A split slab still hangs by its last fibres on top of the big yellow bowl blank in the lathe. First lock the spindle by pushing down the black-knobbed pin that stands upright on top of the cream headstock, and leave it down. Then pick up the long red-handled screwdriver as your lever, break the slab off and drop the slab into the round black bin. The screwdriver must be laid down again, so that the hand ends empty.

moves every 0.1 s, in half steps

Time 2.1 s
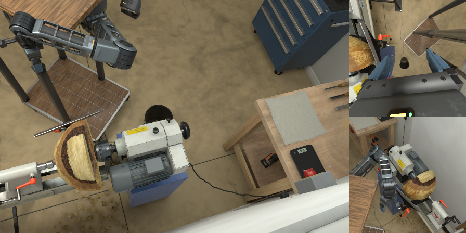C566 R388767415486599503449490585094e479741416

R499498502
R509500490498496501500
R524502471493490504460
R551506450485482508460
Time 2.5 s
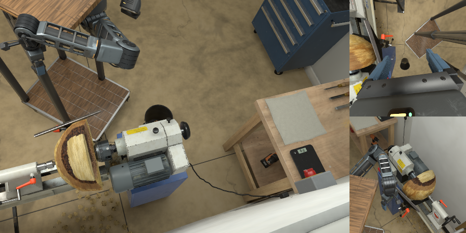C566 R391768410484599499445491583090e482742417

R578510436479476509460
R601510434475470508460e601536555
R610508439473466507460e602536565
R617508445473462507460e598538573
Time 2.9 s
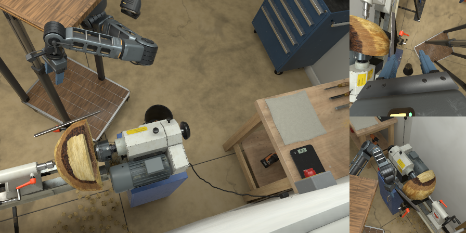C566 R413771397480596478428501570054e502749428

R619506452476462506460e590534579
R622506455478460504460e582536580
R624506455479458502460e571532582
R623506459481456501500e563532579
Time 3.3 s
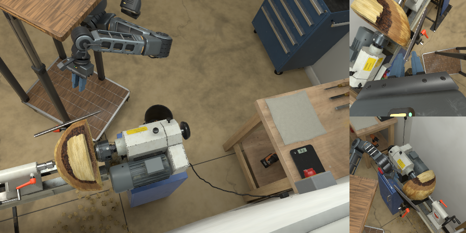C566 R439773388487590458411508545018e519757444

R625506460483456502500e552530574
R626506462487454503500e545528570
R628508464486452505500e539528569
R627510466488452505500e531528560
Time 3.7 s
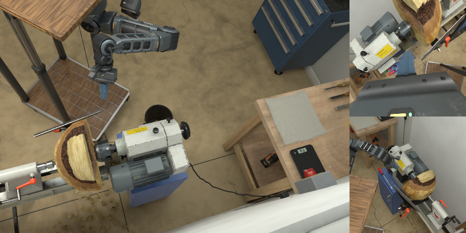C566 R467775380500585447401508513000e528763459

R628510464491452504500e527526553
R626512464491452504500e518518542
R625512466493450504500e515518535
R625516468495448505500
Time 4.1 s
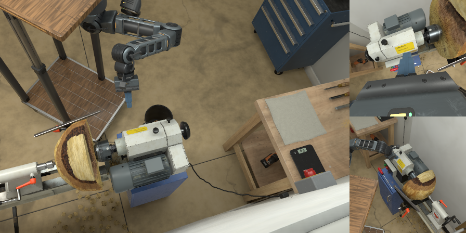C566 R494778373516583446403504478000e533768469

R621516469495448505500
R602512474495454505500
R576506481496464505500
R544502489498478501500
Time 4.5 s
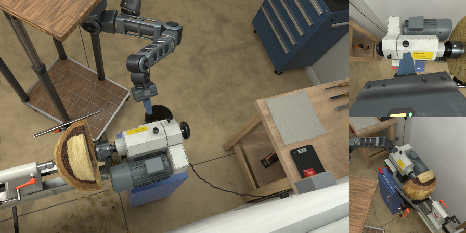C566 R514781369528582450413500450000e534769472

hold
R500498500500498500500
hold
hold
R503502490
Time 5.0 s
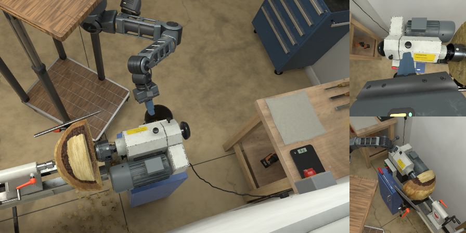C566 R515781369529582451414500448000e534769472

R513512475
R524524459
R531530448
R528534452
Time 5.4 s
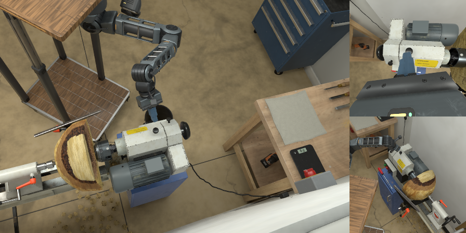C566 R520786361529582451414500448000e533771467

R522536465
R513536477
R508534486e500532492
R502526492e501528496
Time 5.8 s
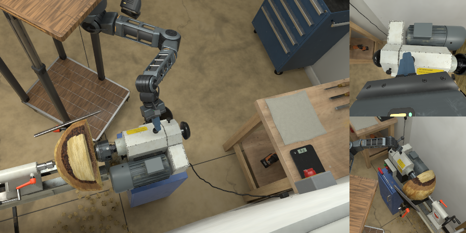C566 R523794355529582451414500448000e532776464

Re501514498
hold
hold
R498498501
hold
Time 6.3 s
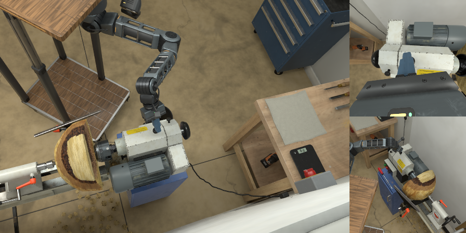C566 R524796355530582451414500448000e532778464

hold
R497494503
hold
hold
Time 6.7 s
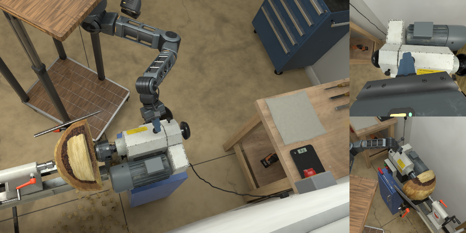C566 R523796355530582451414500448000e532778464

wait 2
R498502501
R498506501
R498510501
R498508501
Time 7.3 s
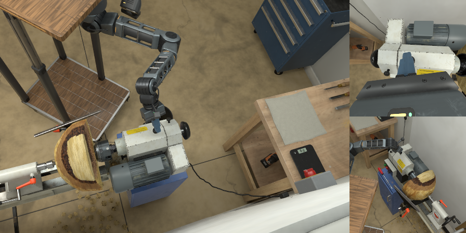C566 R523798355530582451414500448000e533779465

R498508501
R498512501
R498512501
R498510501
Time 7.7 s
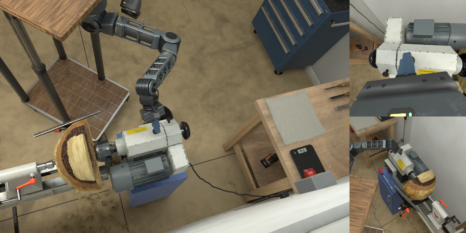C566 R523800355530582451414500448000e533780465

R498510501
R498510501
R498510501
R498512501
